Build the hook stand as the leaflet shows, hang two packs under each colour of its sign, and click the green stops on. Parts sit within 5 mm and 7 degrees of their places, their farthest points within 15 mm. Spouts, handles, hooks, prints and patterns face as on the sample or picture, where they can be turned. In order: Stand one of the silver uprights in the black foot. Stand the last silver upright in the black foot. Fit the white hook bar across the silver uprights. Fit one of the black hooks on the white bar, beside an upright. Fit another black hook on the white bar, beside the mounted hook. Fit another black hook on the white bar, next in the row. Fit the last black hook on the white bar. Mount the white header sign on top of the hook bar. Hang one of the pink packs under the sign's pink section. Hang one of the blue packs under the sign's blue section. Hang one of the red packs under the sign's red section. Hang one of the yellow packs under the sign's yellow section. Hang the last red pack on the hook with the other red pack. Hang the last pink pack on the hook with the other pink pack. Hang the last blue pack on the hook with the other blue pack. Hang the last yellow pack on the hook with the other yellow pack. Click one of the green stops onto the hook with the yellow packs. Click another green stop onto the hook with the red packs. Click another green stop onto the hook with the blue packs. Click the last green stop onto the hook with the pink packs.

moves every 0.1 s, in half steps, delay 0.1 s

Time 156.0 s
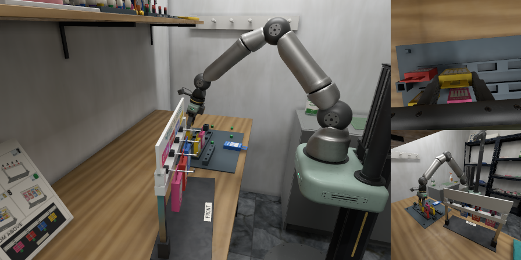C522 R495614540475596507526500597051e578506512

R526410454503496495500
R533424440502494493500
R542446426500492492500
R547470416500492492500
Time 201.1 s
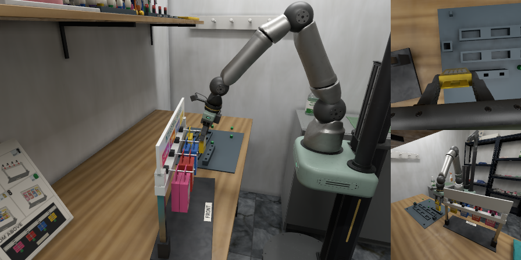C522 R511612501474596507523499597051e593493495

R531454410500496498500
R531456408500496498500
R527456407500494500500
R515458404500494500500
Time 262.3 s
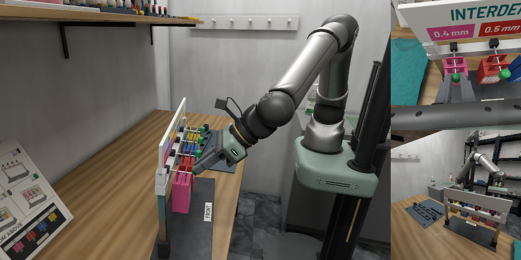C522 R503583389427568507509500600014e602506444

hold
hold
R500510500501502504500
R500516500501502506500
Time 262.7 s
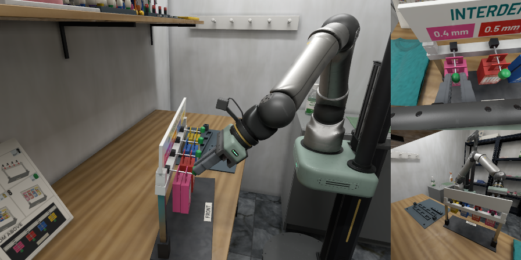C522 R503583389427568507509500600014e602506444

R502520500501500506500
R500524502501500504500
R499524502500500502500
R499526502500500500500
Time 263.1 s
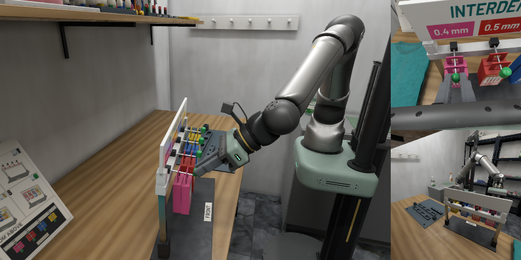C522 R503585388423563507510500600014e604506442

hold
hold
hold
R494510501501500489500
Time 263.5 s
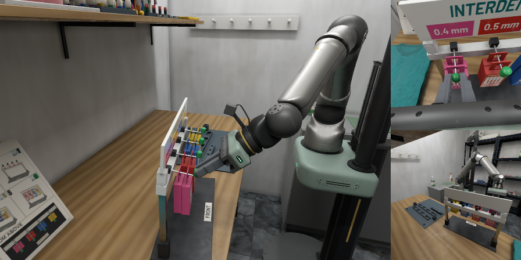C522 R504585388421561507510501600014e605507441

R490498502500500484500
R488490503499500478500
R489486505498500474500
R490484502498500474500
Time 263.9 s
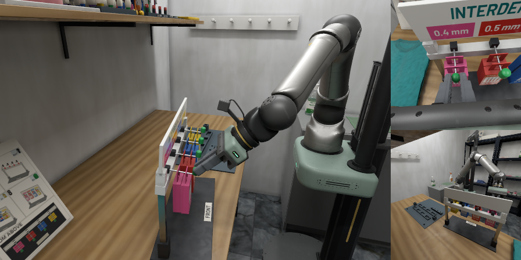C522 R503583389427568507510500600014e602506444

R492484502499500478500
R494490499499500486500
hold
hold
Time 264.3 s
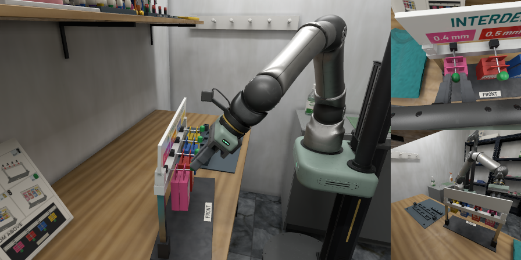C522 R501581389439579506510500600014e595506448

hold
R502508501501500512500
R506514501501500522514
R506510499502500516500
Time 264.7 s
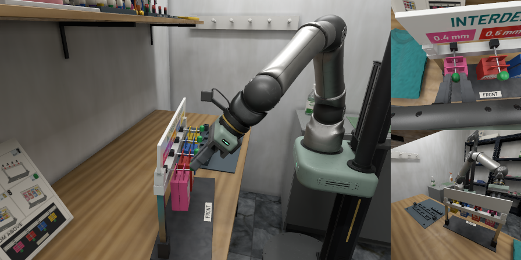C522 R501581389437577506510500600014e597506448

hold
hold
R502500500
R508494500
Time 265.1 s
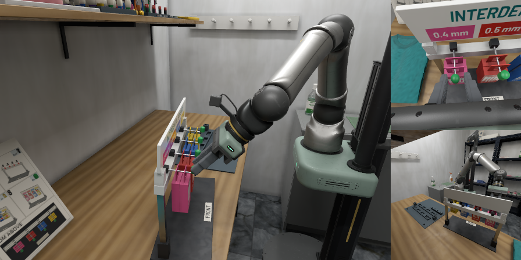C522 R502582389431572507510500600028e599506446

R514486499
R518480498500500498500
R516480500499500496500
R507480504499500488500
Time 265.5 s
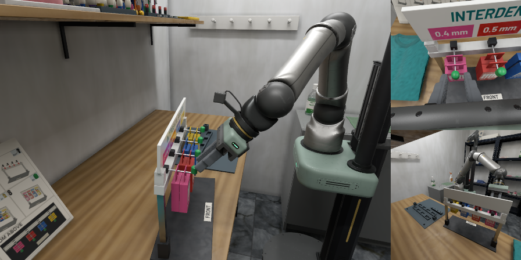C522 R504580389431573507510500600028e601504447

R498480509499500480500
R486472518498500474500
R478464526495500472500
R470462530496500474500
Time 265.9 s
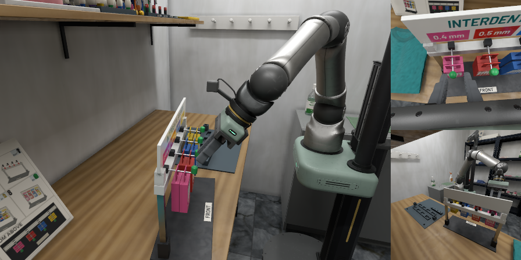C522 R505576390440580506510500600028e597503452

R468464529499500480500
R474472521499500486500
R484482512498500492500
R493492506
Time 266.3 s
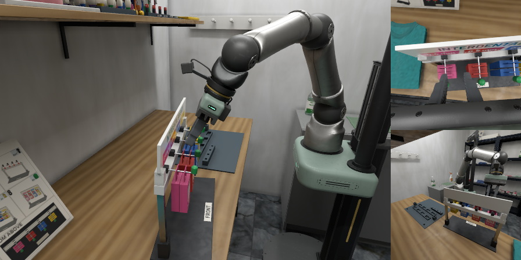C522 R498567396456590504510500600028e590505456

hold
hold
R490500502
R482500502
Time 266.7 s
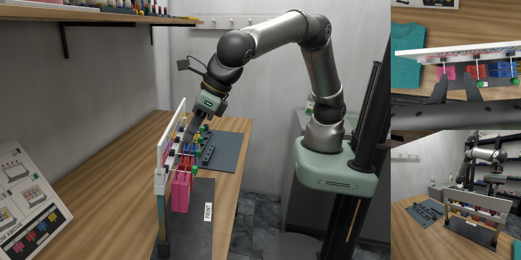C522 R497566397457590504510500600028e589506456

R470500503
R464500503502500500500
R470500503
R480502501
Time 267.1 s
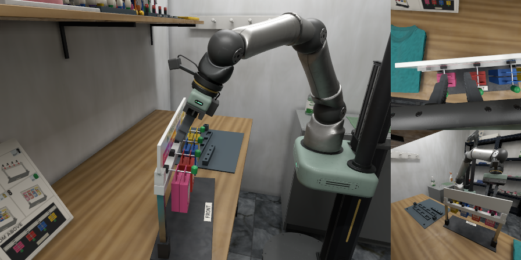C522 R491566398457590504510500600028e585509455

R486500501
R486500501
R486500501
R488500501
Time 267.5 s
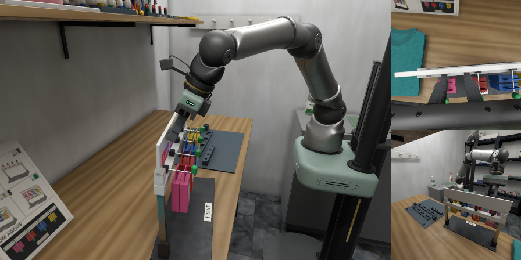C522 R488566398457590505510500600028e582512454

R498500500
R508498500
R520498497
R530500497
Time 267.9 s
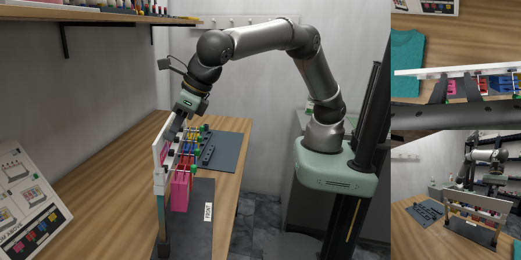C522 R487566398457590505510500600028e582512454

R546500495
R560500493
R572500493
R574500492
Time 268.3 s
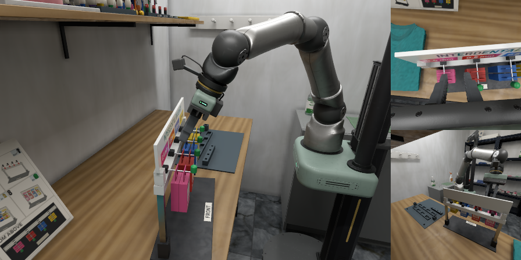C522 R497566397457590505510500600028e588506456

R570498493
R562500493
R546500495
R530500497
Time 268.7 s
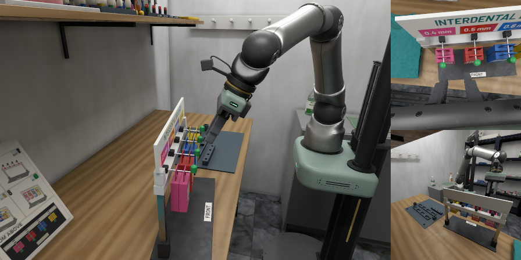C522 R512566396456590504510500600028e598499459

hold
hold
R500500500
hold
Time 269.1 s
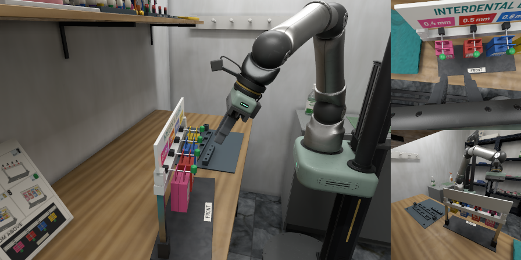C522 R516566395457590505510500600028e600498459

R500500500500500500540
R491506496
R480514493500500502500
R463526484499500504500
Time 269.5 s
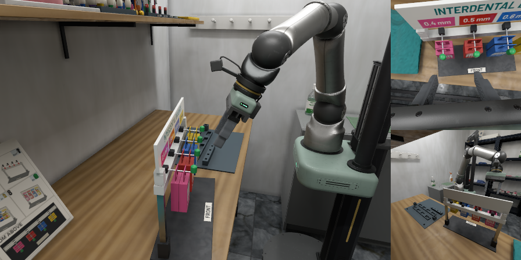C522 R515566395457590505510500600068e600498459

R449536478499500504500
R440544476501500504500
R444546481501500504500
R462536489499500504500
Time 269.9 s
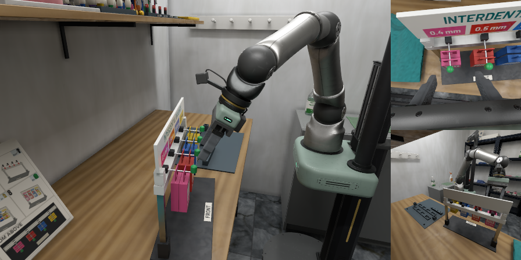C522 R505574391454589505510500600068e593505453

R480524495
R487520499
R488522501
R482532502
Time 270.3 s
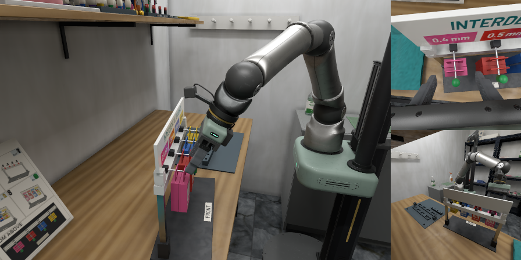C522 R499580389453588505510500600068e589510450

R478544501
R474550502
R474548502
R478536503
